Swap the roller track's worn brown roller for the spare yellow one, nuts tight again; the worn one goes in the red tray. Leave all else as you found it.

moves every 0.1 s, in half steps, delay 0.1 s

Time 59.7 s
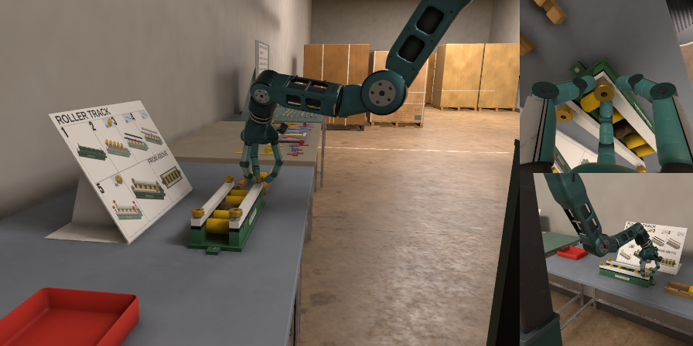C513 R500565516500600499517499401030t500475652i520512651m480511652e565507476

R498498500500610500500t500499500i502501500m498501500
R500498500500608500500t500498501i502501501m497502500
R500500502500610500500i502501501
R500500502500610502500t500498501i502501501
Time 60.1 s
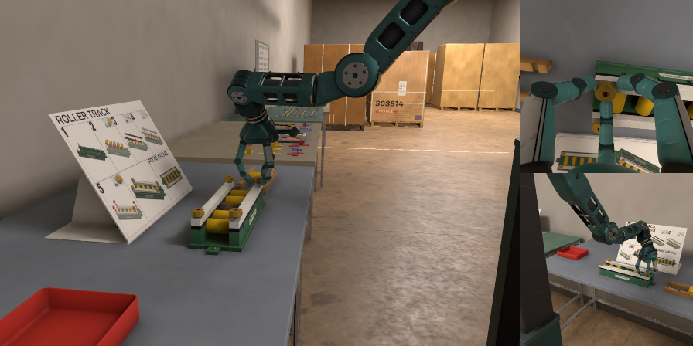C513 R499565516499600500440500420033t500475651i522513652m479512652e551498480

R500498500500610504500
R500498500498608504500
R500498502498608504500
R502498502498610504500m499500500
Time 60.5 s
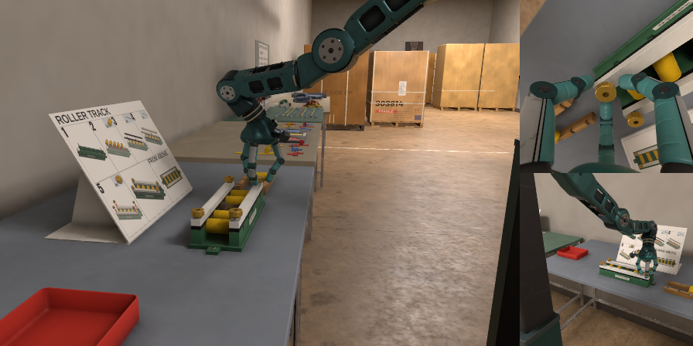C513 R499565516497600501401497488037t500473652i523513653m477513652e541485489

R502500500496610504500
R500500500496610504500
R500500502496610502500
R500500502494610500500
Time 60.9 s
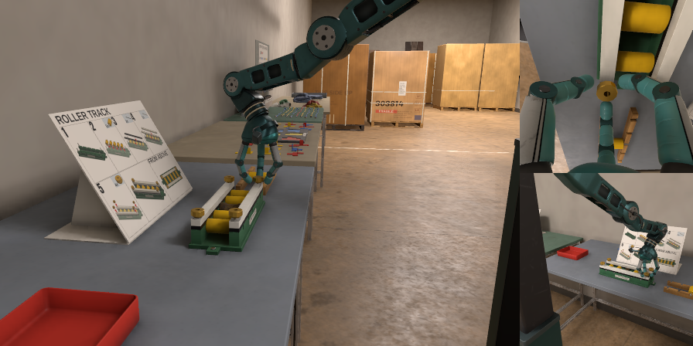C513 R499564517497600503424496565037t500473652i523513653m476514652e541481496

R500500502494610500500
R500502500496610500500
R500502500498610498500
R502502500498610500500
